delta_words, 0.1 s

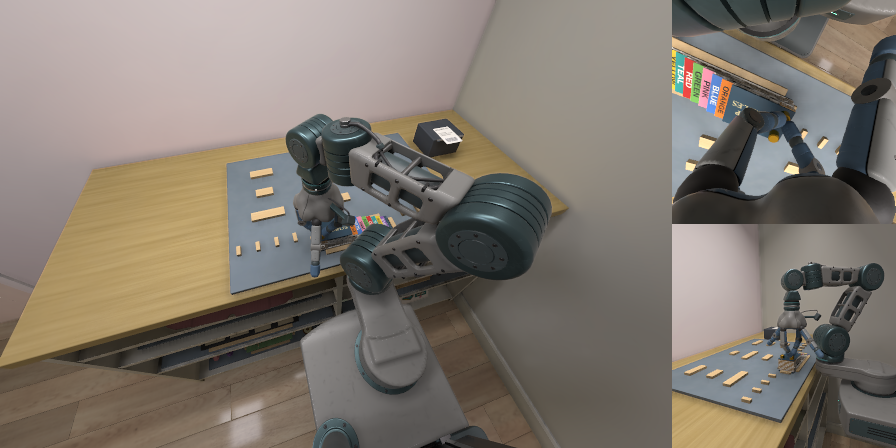R -39 495 350, 0 100 0, -100 0 6, 0, tips 0 -9 158, 124 0 138, 0 9 158, -124 0 138. Base. Head -17 53. Camera 1545, 0 80 60, 100 0 0

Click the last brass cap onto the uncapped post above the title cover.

R down 10 tipaway 0t500506497i498500502m500490495r503500501 B500500500
